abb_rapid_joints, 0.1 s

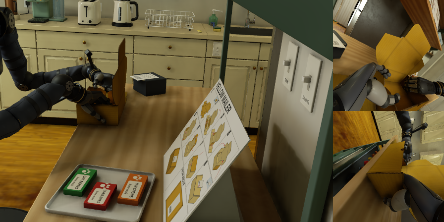R joints 37 35 -51 114 43 -54 -42, 534 -46 884, 64 1 -77, 3 100 4, 6, tips 15 38 124, 20 58 123, 5 59 124, -13 59 120, -27 63 109. L joints 2 26 4 104 97 -55 11, 501 167 934, -1 -97 -23, -99 4 -12, 54, tips 24 -13 124, 24 -82 125, 10 -82 125, -10 -41 65, -21 -40 58. Torso joints 677. Base. Camera 752 -1356 1425, 1 94 -35, 100 1 5
T_ROB_R: MoveAbsJ [36.9,34.5,-50.9,113.6,42.6,-53.7,-41.6], vmax, fine, tool0;
T_ROB_R: g_MoveTo 5.8;
T_ROB_R: Set_thumb [15.3,37.8,123.9];
T_ROB_R: Set_index [20.1,58.1,122.9];
T_ROB_R: Set_middle [4.5,59.0,123.5];
T_ROB_R: Set_ring [-12.7,59.4,120.5];
T_ROB_R: Set_little [-27.0,63.0,109.4];
T_ROB_L: MoveAbsJ [2.2,25.8,3.7,103.5,96.7,-55.0,11.4], vmax, fine, tool0;
T_ROB_L: g_MoveTo 53.8;
T_ROB_L: Set_thumb [24.2,-13.3,124.2];
T_ROB_L: Set_index [23.7,-82.2,125.3];
T_ROB_L: Set_middle [10.2,-82.0,124.8];
T_ROB_L: Set_ring [-9.8,-40.5,64.6];
T_ROB_L: Set_little [-21.1,-39.5,58.2];
Set_torso [677.0];
Set_base [0.0,0.0,0.0];

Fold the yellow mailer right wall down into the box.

T_ROB_R: MoveAbsJ [36.2,35.1,-51.0,113.1,43.6,-50.3,-43.6], vmax, fine, tool0;
T_ROB_R: g_MoveTo 0.0;
T_ROB_R: Set_thumb [20.4,74.0,104.1];
T_ROB_R: Set_index [20.1,49.0,119.2];
T_ROB_R: Set_middle [4.7,53.6,121.0];
T_ROB_R: Set_ring [-12.5,56.7,119.6];
T_ROB_L: MoveAbsJ [2.3,25.5,3.3,102.1,96.6,-55.3,10.8], vmax, fine, tool0;
T_ROB_L: g_MoveTo 55.9;
T_ROB_L: Set_thumb [14.9,-11.4,124.2];
T_ROB_L: Set_index [23.6,-81.7,125.3];
T_ROB_L: Set_middle [6.7,-82.4,125.0];
T_ROB_L: Set_ring [-9.9,-40.5,64.7];
T_ROB_L: Set_little [-21.5,-39.8,57.7];
Set_base [0.1,0.0,0.0];
